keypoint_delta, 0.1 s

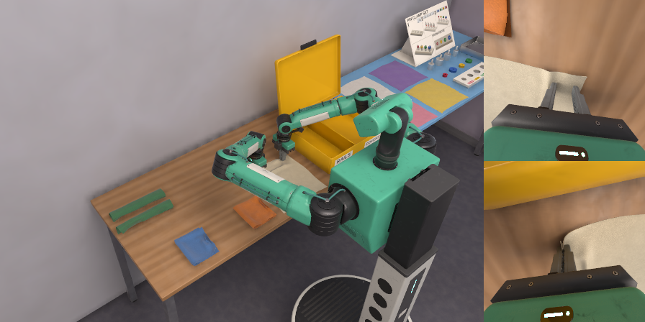R 178 1506 1678, 0 100 0, 61 0 -79, 3. L 41 1501 1560, -1 100 2, -61 -2 80, 32. Base. Camera 1519, -1 67 74, 100 1 0

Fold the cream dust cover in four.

R501503500497500503503500496 L500503500500500501500500500
